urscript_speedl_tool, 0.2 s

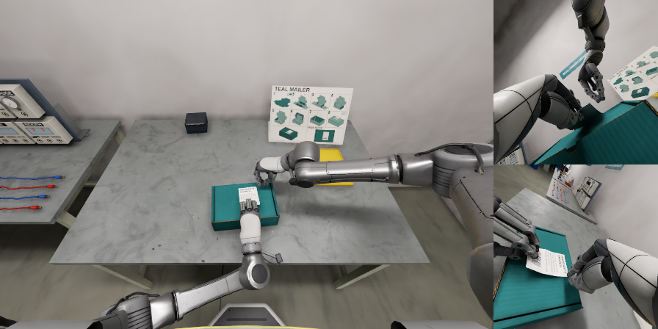R 63 646 461, -12 99 -1, -90 -10 43, 0, tips 18 47 133, 26 57 136, 7 55 134, -11 45 65. L 14 656 364, -10 47 88, 5 88 -46, 0, tips 18 -45 134, 24 -58 135, 7 -57 136, -11 -53 130. Base. Head 0 49. Camera 778, 0 76 65, 100 0 0

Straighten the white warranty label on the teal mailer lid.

speedl(in_tool([0.037, 0.059, 0.014, 0.00, 0.00, 0.00]), a=5) # right
rq_move(255) # right
set_thumb([0.000, 0.000, 0.000]) # right
set_index([0.000, 0.000, 0.000]) # right
set_middle([0.000, 0.000, 0.000]) # right
set_ring([0.000, 0.000, 0.000]) # right
speedl(in_tool([0.000, 0.000, 0.000, 0.00, 0.00, 0.00]), a=5) # left
rq_move(255) # left
set_thumb([0.000, 0.000, 0.000]) # left
set_index([0.000, 0.000, 0.000]) # left
set_middle([0.000, 0.000, 0.000]) # left
set_ring([0.000, 0.000, 0.000]) # left
set_base([0.000, 0.000, 0.00])
set_head([0.00, 0.00])
